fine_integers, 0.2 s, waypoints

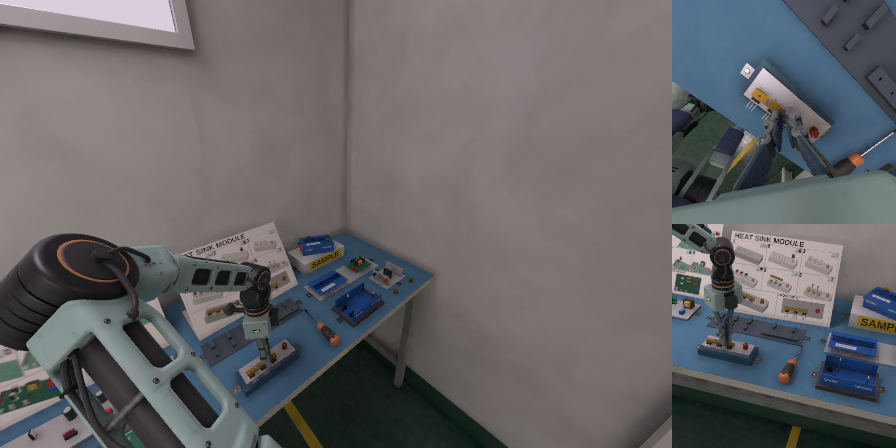R 390 -263 919, 1 0 -100, 62 -79 0, 7. Base. Camera -33 55 1569, 46 -78 -42, -86 -50 0
38976,-26333,91903,29691,10210,85,745,0,0,0

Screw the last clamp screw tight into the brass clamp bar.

38839,-26297,91903,29691,10210,85,1765,6,12,0
